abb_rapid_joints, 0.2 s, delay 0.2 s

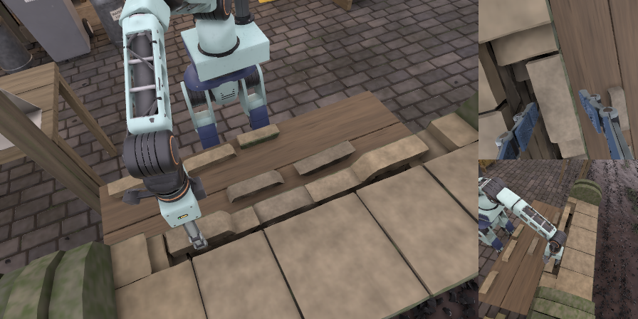R joints 36 57 27 56 -23 71 -103, 630 -264 312, 1 0 -100, -100 0 -1, 72. Torso joints 425. Base. Camera 918 -203 919, -57 13 -81, 36 93 -10
MoveAbsJ [36.0,56.6,26.5,56.0,-22.7,71.2,-102.9], vmax, fine, tool0;
g_MoveTo 71.6;
Set_torso [424.6];
Set_base [0.0,0.0,0.0];

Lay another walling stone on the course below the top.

MoveAbsJ [45.0,48.7,29.1,67.7,-22.7,68.4,-106.0], vmax, fine, tool0;
g_MoveTo 77.6;
Set_base [0.1,0.0,0.0];
